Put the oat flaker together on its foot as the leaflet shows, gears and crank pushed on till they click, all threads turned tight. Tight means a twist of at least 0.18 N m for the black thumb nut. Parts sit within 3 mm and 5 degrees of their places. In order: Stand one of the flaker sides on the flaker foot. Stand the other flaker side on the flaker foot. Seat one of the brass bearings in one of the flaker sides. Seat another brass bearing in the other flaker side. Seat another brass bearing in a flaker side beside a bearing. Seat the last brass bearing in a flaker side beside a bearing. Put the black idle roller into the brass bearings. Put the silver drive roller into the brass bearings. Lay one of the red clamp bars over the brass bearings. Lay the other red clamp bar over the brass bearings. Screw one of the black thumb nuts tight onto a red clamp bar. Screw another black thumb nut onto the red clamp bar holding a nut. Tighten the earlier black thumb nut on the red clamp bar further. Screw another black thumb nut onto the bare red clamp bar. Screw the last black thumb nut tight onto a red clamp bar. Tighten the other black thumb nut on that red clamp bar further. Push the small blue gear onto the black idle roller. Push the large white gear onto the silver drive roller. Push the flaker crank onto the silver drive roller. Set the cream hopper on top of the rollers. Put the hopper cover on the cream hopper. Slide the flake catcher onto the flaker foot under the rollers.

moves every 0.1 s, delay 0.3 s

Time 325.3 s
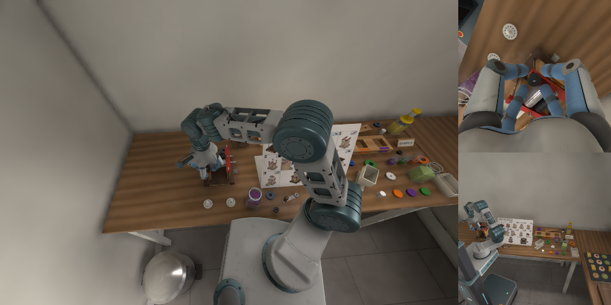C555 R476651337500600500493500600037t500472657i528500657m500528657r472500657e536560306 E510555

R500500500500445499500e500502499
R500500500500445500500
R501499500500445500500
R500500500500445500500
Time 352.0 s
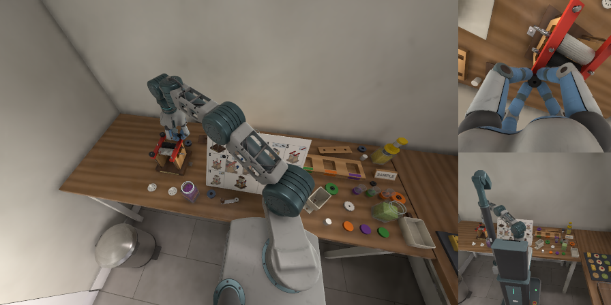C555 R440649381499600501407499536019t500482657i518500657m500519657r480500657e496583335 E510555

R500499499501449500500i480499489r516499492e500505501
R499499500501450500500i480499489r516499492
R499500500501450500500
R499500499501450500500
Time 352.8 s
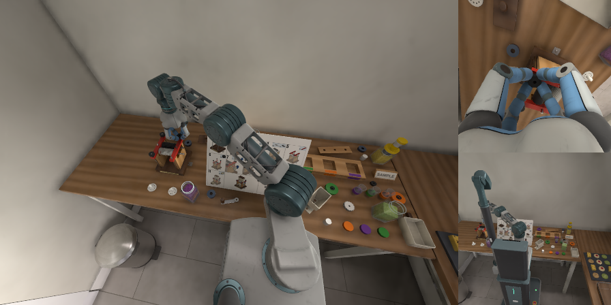C555 R440649381499600501456500410018t500482656i518500657m500519657r481500656e496585335 E510555

R500500499501449500500i480499489r515499492
R499500499500453500500
R500503499500470500500
R500506499499493500500i480499489r515499493
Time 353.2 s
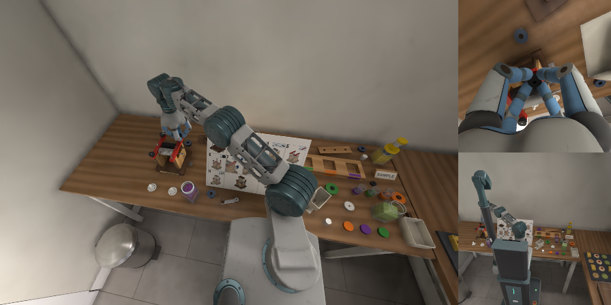C555 R440649381499600501528501404018t500482656i518500657m500519657r481500656e496587336 E510555

R500505499499522500500i480499489r515499493
R500502498499544500500i480499489r515499493
R500502498499555500500i480499489r515499492
R499502499499558500500i480499489r515499492
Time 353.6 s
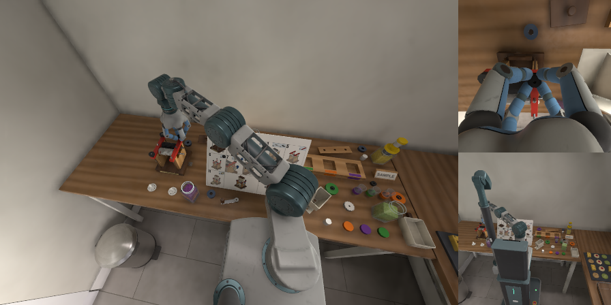C555 R440650382499600500556501417018t500482656i518500657m500519657r481500656e497589336 E510555

R499502499499558500500i480499489m499479489r515499492
R499502499499558500500i480499489r515498492
R499502499499558500500i480498489m499479489r515498493
R499502499499558500500i480498489m499479489r515498493e499496499
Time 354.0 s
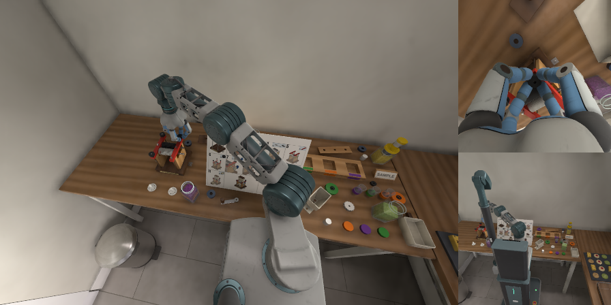C555 R440650382499600500481500402018t500482656i518500657m500519657r481500656e496584336 E510555

R499502499499557500500i480498489r515498492
R499502499499557500500i480498489m499479489r515498492
R499502499499558500500i480498489m499479488r515498492
R499502499499558500500i480498489m499479488r515498492
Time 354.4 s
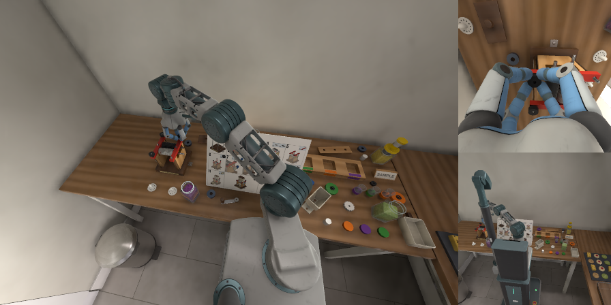C555 R440650382499600500415499448018t500482656i518500657m500519657r481500657e495581335 E510555

R499502499499558500500i480498489m499479488r515498492
R499501500499558500500i480498489m499479488r515498492
R500501500499557500500i480498489m499479488r515498492e499498500
R500501500499557500500i480498489m499479488r515498492
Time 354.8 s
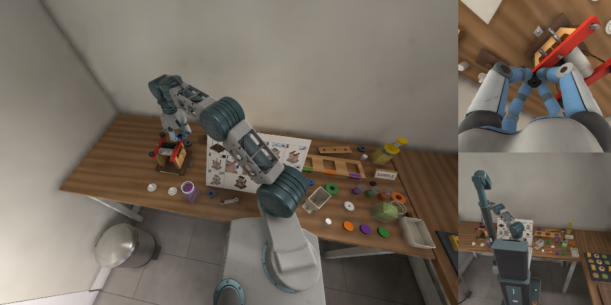C555 R440651381498600500404499528018t500482656i518500657m500519657r481500656e495579334 E510555

R500501500499558500500i480498489m499479488r515498492
R500501499499558500500i480498489m499479488r515498492
R500501499499557500500i480498489m499479488r515498492
R500501499499556500500i480498489m499479488r515498493
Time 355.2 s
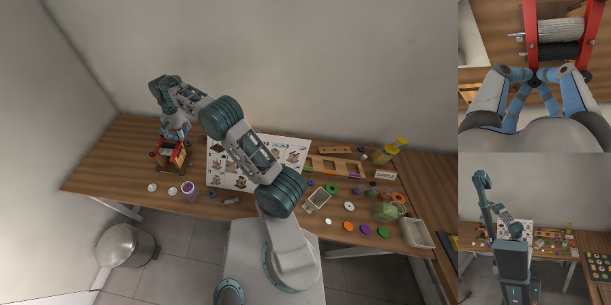C555 R440651381499600500456499590018t500482656i518500657m500519657r481500656e494577334 E510555

R500501499499556500500i480498489m499479488r515498493
R500501499499556500500i480498489m499479488r515498493
R500501499499556500500i480498489m499479488r515498493
R501501499499557500500i480498489m499479488r515498493
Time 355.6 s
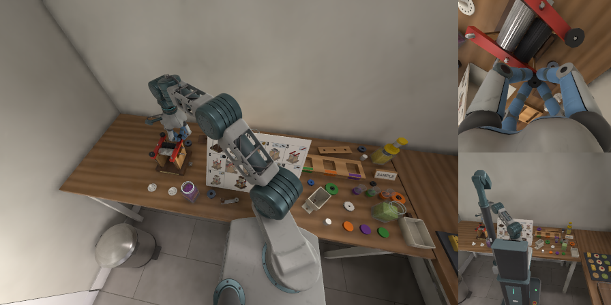C555 R440651381499600500538501593018t500482656i518500657m500519657r481500656e493575333 E510555

R501501499499557500500i480498489m499479489r515498493e499499499
R500501499499556500500i480498489m499479489r515498493
R500501499499556500500i480498489m499479489r515498493
R500501498499553500500i480498489m499479489r515498493
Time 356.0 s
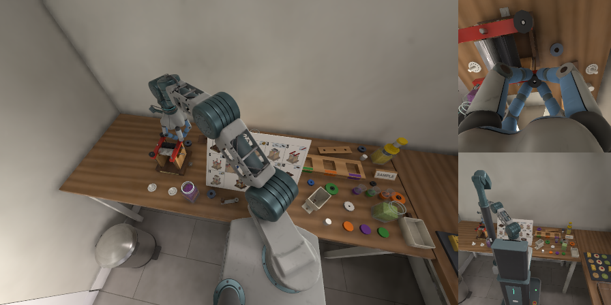C555 R440651382498600500594501534018t500482656i518500657m500519657r481500656e491573332 E510555

R500501498499533500500i480498489m499479489r515498493
R500501498500512500500i480498489m499479489r515498493
Ri480498489m499479489r515498493
Ri480498489m499479489r515498493
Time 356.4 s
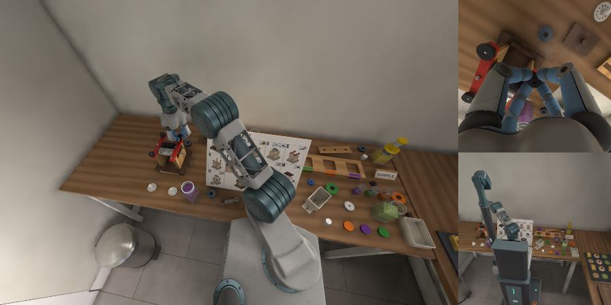C555 R440650382498600500591502459018t500482656i518500657m500519657r481500657e490572331 E510555

R500501499t500510496i484498492m499484492r511498495
R500501499499496499500t500503499i495499498m500494498r504499499
R500501500500490498500t500499500i501500500m500501500r499500500
R500501500500473499500t500497500i503500500m500503500r497500500
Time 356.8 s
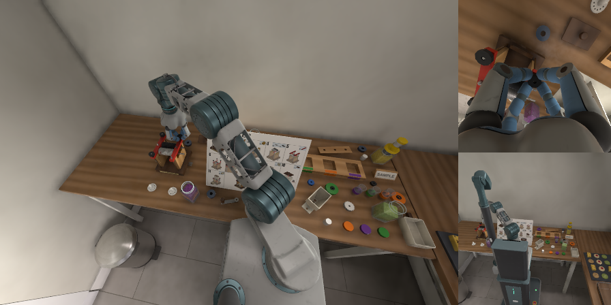C555 R440650382498600500589502455018t500482656i518500657m500519657r481500657e490571330 E510555

R500501500500455500500t500495500i505500500m500505500r495500500
R500501500500445500500t500493500i506500500m500506500r493500500
R500500501500443500500i506500500r495500500
R501499500500444500500i503500500
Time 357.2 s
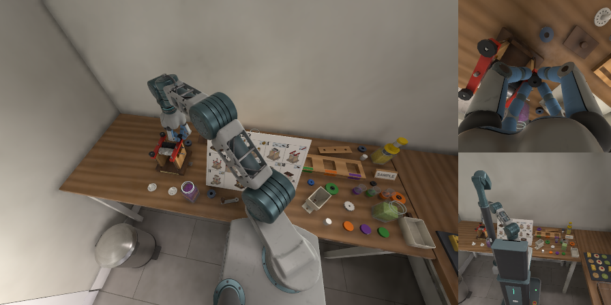C555 R440651382500600500598500480023t500479657i521500657m500522657r479500657e489573331 E510555

R501500500500445500500
R500500500500445500500
R500500500500444500500
R500500500500444500500
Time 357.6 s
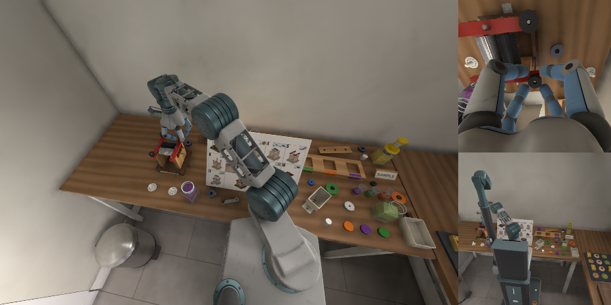C555 R440651382500600500581500559035t500473657i527500657m500527657r473500657e491574332 E510555

R501499501500444500500e504507504
R500500500500444500500
R501500500500445500500
R500500500500445500500
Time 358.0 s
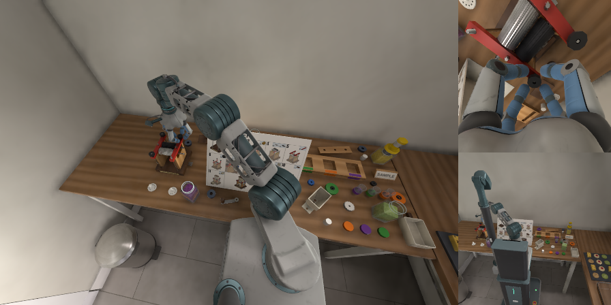C555 R439651382500600500512500599035t500473657i527500657m500527657r473500657e491575333 E510555

R500500500500444500500
R500500500500444500500
R500500500500445500500
R500500500500445500500
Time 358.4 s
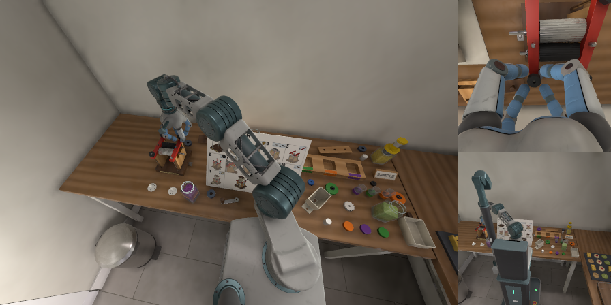C555 R439651382500600500435500576035t500473657i527500657m500527657r473500657e493577334 E510555

R500500500500444500500
R500500500500444500500e502507502
R500500499500444500500
R501500500500444500500
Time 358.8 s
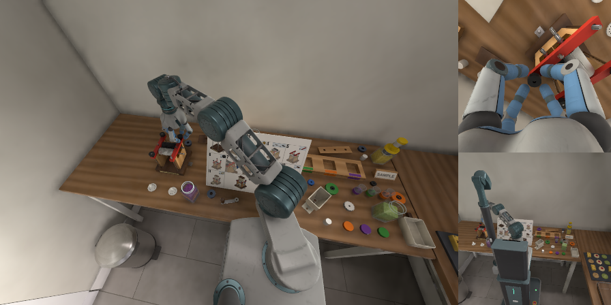C555 R440651382500600500400500505035t500473657i527500657m500527657r473500657e494579334 E510555

R501500500501445500500
R500500500501445500500
R500499500500444500500
R499500500500444500500
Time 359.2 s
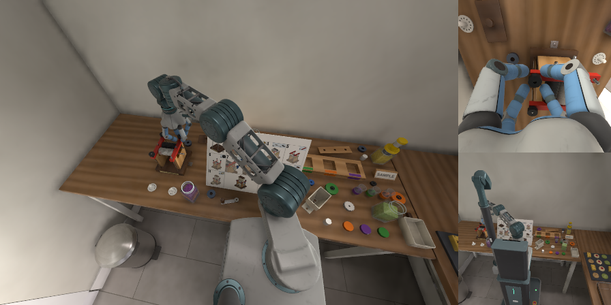C555 R440651382500600499429500430035t500473657i527500657m500527657r473500657e494581335 E510555

R499500500500444500500e501507501
R500500499500444500500
R501500500500448500500
R500500500500467500500
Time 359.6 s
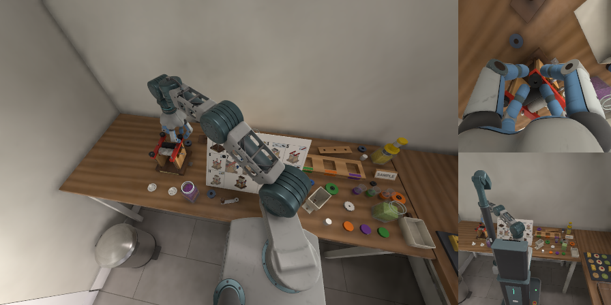C555 R439651382500600500503500400035t500473657i527500657m500527657r473500657e494582335 E510555

R500500500
hold
hold
Rt500504500i496500500m500495500r504500500
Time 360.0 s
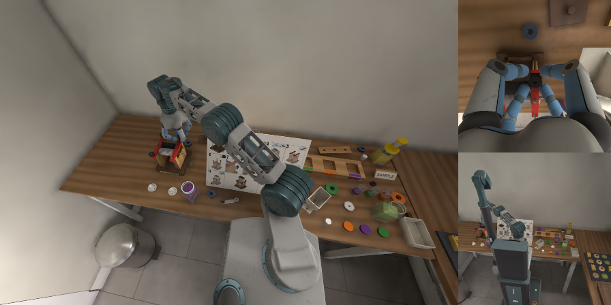C555 R439651382500600500559500419035t500473657i527500657m500527657r473500657e495585336 E510555

R500500499
R501500499500503500500i496500500m500495500
R501500499500509500500t500504500i496500500m500495500r504500500
R500500500500527500500i496500500m500496500r504500500
R500500500500545500500t500504500i496500500r504500500
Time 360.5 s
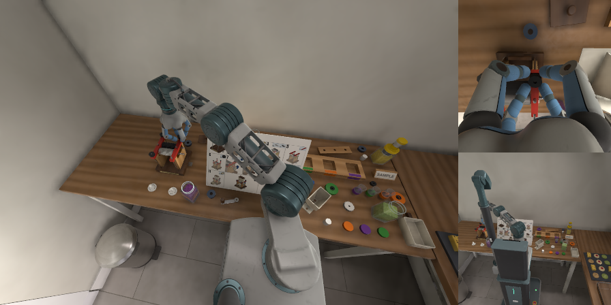C555 R440651381500600500559500419028t500476657i524500657m500523657r476500657e495584335 E510555

R500500500500554500500t500501500i497500499m500497499r502500499
R500500499500556500500t500504498i492500496m500491495r507500496e500497499
R500500500500557500500t500507496i487500493m500485493r512500494
R500499500500557500500t500508496i487500493m500486493r512500494
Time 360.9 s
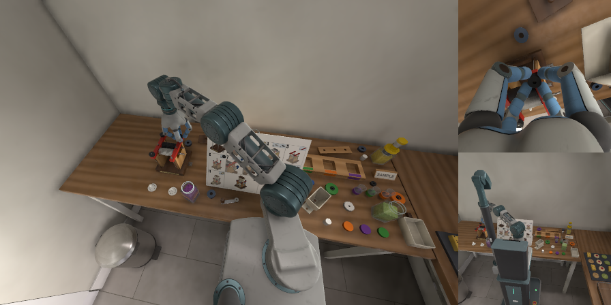C555 R440651381500600500515500401022t500479657i521500658m500520658r479500657e495583335 E510555

R500499500500556500500e500497499
R500499500500556500500
R500499500500557500500
R500499500500557500500
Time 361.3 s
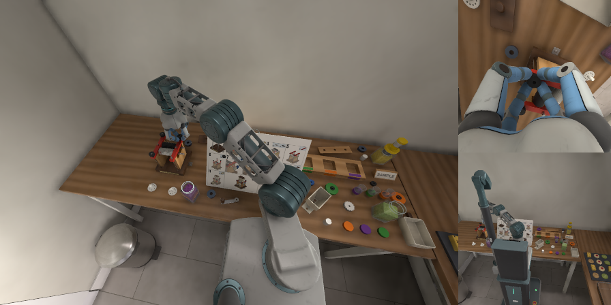C555 R440651381500600500437500422019t500480656i519500656m500518657r481500656e495581335 E510555

R500499500500556500500
R500499500500556500500
R500499499500556500500e499499500
R500499499500556500500
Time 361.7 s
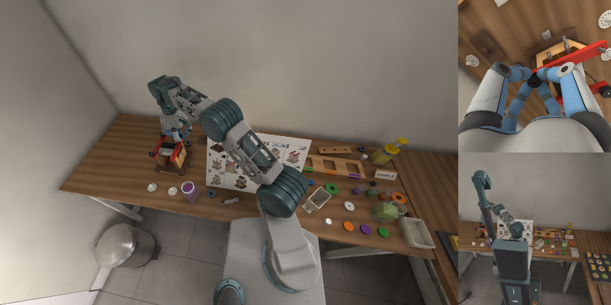C555 R440651381500600500400500494019t500480656i519500656m500518657r481500656e494579334 E510555

R501499499500556500500
R500499499500557500500
R500498499500557500500
R500498499500556501500
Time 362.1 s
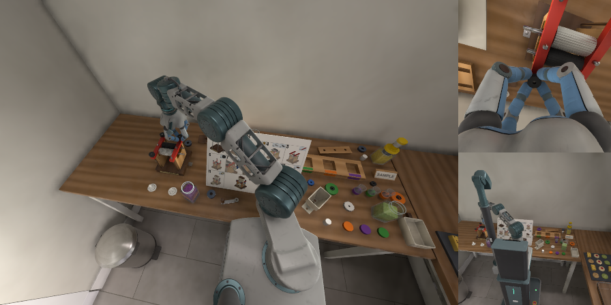C555 R439651381500600500428500570019t500480656i519500656m500519657r481500656e493579334 E510555

R500499499500556501500
R500499499500556500500
R500498499499556500500
R500498499500556500500
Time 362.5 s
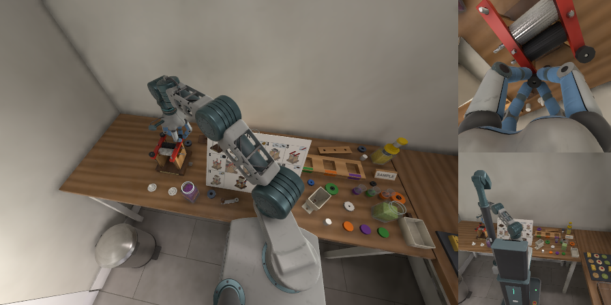C555 R440651382500600500503500600019t500480656i519500656m500519657r481500656e493577333 E510555

R500499499500556500500
R500498499500557500500
R500498499500557500500
R500498499501556500500
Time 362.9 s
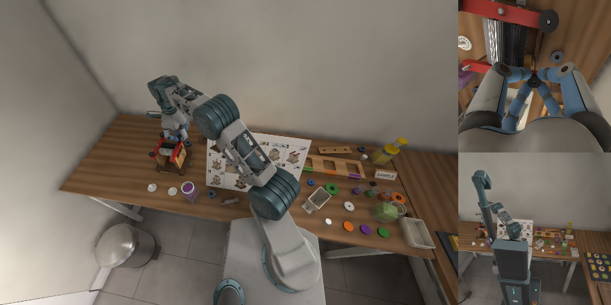C555 R440651381500600500576500565019t500480656i519500656m500519657r481500656e491575332 E510555

R500498499501556500500
R499498499500553501500
R499498500500533501500
R499498500500512500500
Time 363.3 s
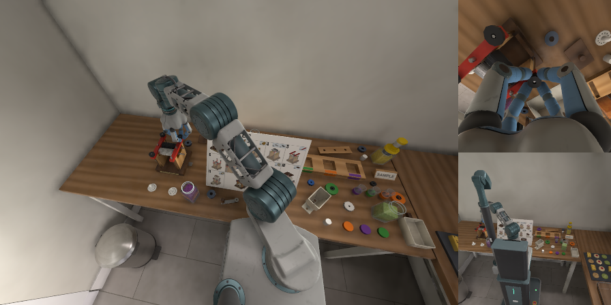C555 R440652381500600500599500488019t500480656i519500656m500519657r481500656e490573331 E510555

hold
hold
R499498499500496500500t500505497i491500496m500490495r508500496
R499498500500490500500t500502500i497500499m500496499r503500499e503502501
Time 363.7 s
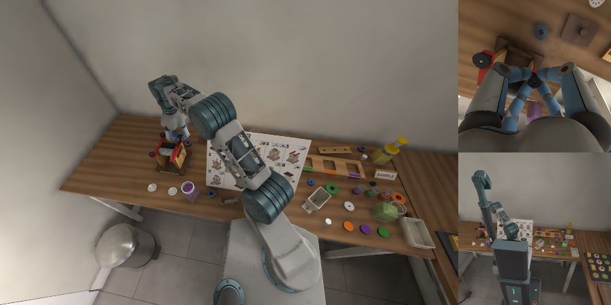C555 R440652381500600500586500450019t500480656i519500656m500519657r481500656e489572331 E510555

R499497500501472500500t500499500i501500500m500501500r499500500
R500498500501454501500t500497500i503500500m500503500r497500500
R500498500500445501500t500496500i504500500m500504500r496500500
R501499500500444500500m500503499
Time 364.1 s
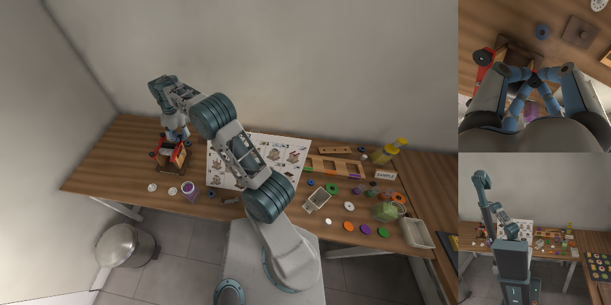C555 R440651381500600500591499459021t500480657i520500657m500519657r480500656e489573331 E510555

R500500500500444500500t500498500r498500500
R500501500500444500500t500499500i501500500m500503500r499500500
R501501500500444500500t500498500i502500500r498500500
R501500500500444500500i502500500e505506503
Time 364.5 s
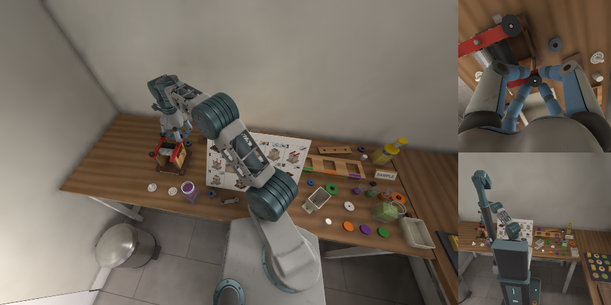C555 R440651381500600500593500536029t500476657i524500657m500524657r477500657e491573331 E510555

R500499500500444500500t500498501r498500501
R500500500500444500500i501500500m500501500r498500501
R500500500500444500500
R500500500500444500500i501500500
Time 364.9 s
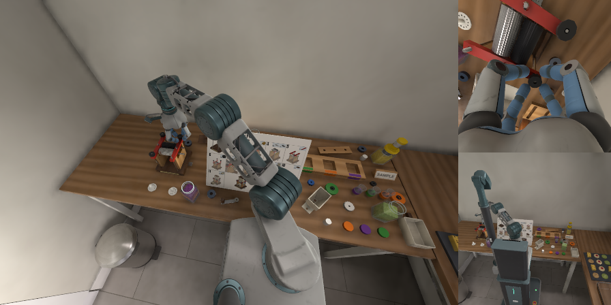C555 R440651381500600500536500593033t500474657i526500657m500526657r475500657e492575333 E510555

R501500500500444500500
R500500500500444500500
R500500500501444500500
R500500500501444500500
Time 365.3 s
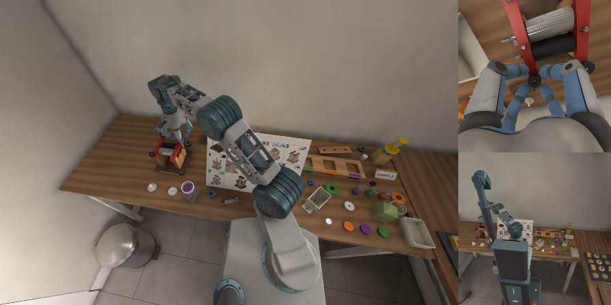C555 R440651381499600500456500590035t500473658i526500657m500527657r474500657e493577334 E510555

R500499500500444500500
R500500500500444499500e501508501
R500500500500444499500
R500500499500444500500
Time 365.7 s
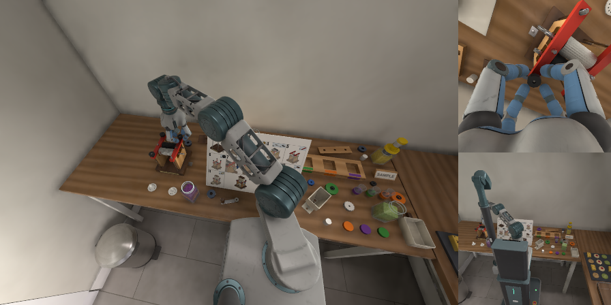C555 R440651382499600500404499528035t500473658i527500657m500527657r473500657e494578334 E510555

R501500500500444500500
R501500500500444500500
R500500500500444500500
R500500500500444500500e501506501
